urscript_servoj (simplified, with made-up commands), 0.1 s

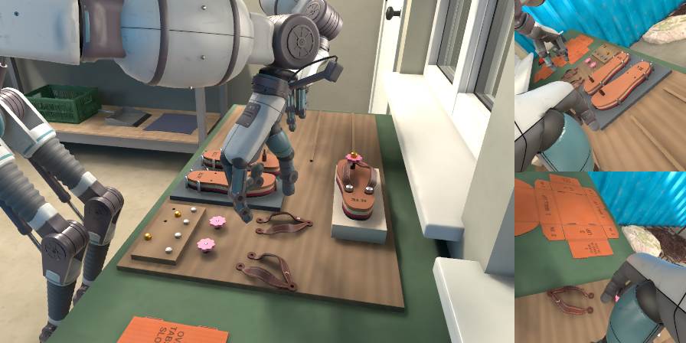R joints 113 47 -94 90 -103 106 -5, 763 -350 111, 22 8 -97, -63 -75 -20, 44, tips 21 14 153, 21 102 155, 9 54 93. L joints 116 38 -102 86 123 -54 -64, 752 67 102, 1 -1 -100, 13 99 -1, 47, tips 21 -12 154, 21 -104 155, 9 -54 93. Torso joints 414. Base. Camera 880 -910 464, -21 86 -47, 97 23 0
right: servoj([1.9786, 0.8223, -1.6493, 1.5656, -1.7953, 1.8468, -0.0852])
right: rq_move(160)
right: set_thumb([0.021, 0.014, 0.153])
right: set_index([0.021, 0.102, 0.155])
right: set_middle([0.009, 0.054, 0.093])
left: servoj([2.0321, 0.6617, -1.7799, 1.5021, 2.1396, -0.9494, -1.1117])
left: rq_move(154)
left: set_thumb([0.021, -0.012, 0.154])
left: set_index([0.021, -0.104, 0.155])
left: set_middle([0.009, -0.054, 0.093])
set_torso([0.414])
set_base([0.000, 0.000, 0.0000])

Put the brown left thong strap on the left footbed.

right: servoj([2.0105, 0.8073, -1.6789, 1.4402, -1.5831, 1.8269, 0.1169])
left: rq_move(153)
left: set_thumb([0.021, -0.011, 0.154])
left: set_index([0.022, -0.104, 0.155])
set_base([0.000, 0.000, -0.0001])
